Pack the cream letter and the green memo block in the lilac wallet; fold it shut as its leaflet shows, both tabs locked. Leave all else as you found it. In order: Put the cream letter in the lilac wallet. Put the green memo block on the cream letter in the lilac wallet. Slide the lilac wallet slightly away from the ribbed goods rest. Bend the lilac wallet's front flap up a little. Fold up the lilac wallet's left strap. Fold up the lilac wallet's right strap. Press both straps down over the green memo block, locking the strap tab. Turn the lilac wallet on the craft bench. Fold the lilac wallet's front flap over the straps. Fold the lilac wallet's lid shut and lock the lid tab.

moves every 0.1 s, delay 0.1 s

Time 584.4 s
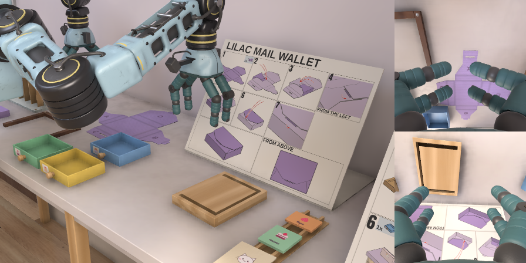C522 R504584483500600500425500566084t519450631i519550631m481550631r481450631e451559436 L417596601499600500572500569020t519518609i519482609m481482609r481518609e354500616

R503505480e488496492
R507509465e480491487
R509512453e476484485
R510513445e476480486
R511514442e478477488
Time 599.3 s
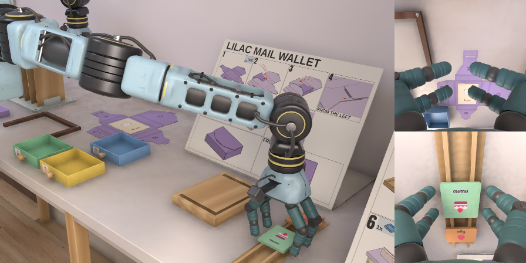C522 R539623431500600500428500569065t519460631i519541631m481541631r481459631e466551447 L417596601500600500572500569020t519518609i519482609m481482609r481518609e354500616

R499501501t500503500i500497500m500498500r500502500
R499500501t500504499i500493499m500493499r500507499
Rt500507499i500488498m500488498r500512498
Rt500510498i500485497m500485497r500515497
Ri500487498m500487498
R498498500t500508499r500513498
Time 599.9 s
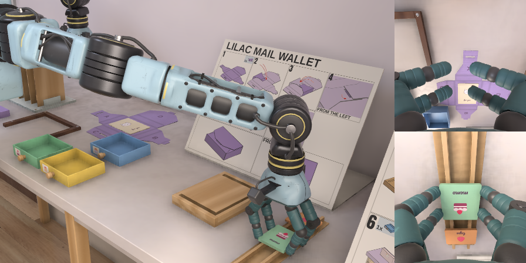C522 R539624431500600500428500569050t519467631i519534631m481533631r481467631e466552447 L417596601499600500572500569020t519518609i519482609m481482609r481518609e354500616

Rm500487498
R498494500i500487498
R498488500
R498478501
R496469504
R490466513500499500500
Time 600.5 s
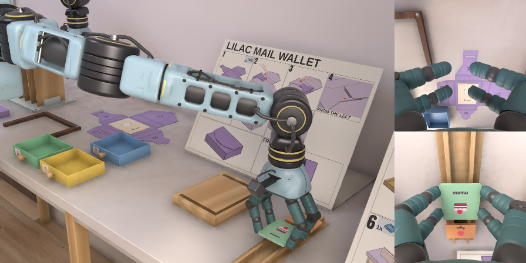C522 R539618431500600500428500569050t519467631i519534631m481533631r481467631e464551445 L417596601499600500572500569020t519518609i519482609m481482609r481518609e354500616

R481470529500497500500e477502479
R473479542500493500500
R467488552500489500500
R465495556501485500500
R464498557501483501500
